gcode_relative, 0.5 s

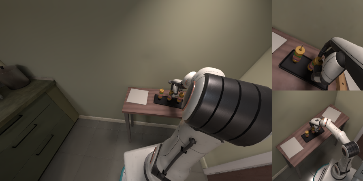R 507 -285 114, 6 9 -99, 90 -43 1, 19, tips 24 39 154, 24 96 155, 9 64 89, -14 60 80, -31 60 72. Base. Camera 22 138 682, 71 -15 -68, -21 -98 0

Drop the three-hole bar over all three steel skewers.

G91 G1 X8.4 Y-39.7 Z48.5 A-0.5 B0.1 C2.9 S26.0
M100 (thumb) -1.1 -4.5 0.9
M100 (index) -1.0 3.8 0.9
M100 (middle) 0.0 -1.6 14.2
M100 (ring) 0.3 -3.2 10.9
M100 (little) -0.4 -3.3 7.8
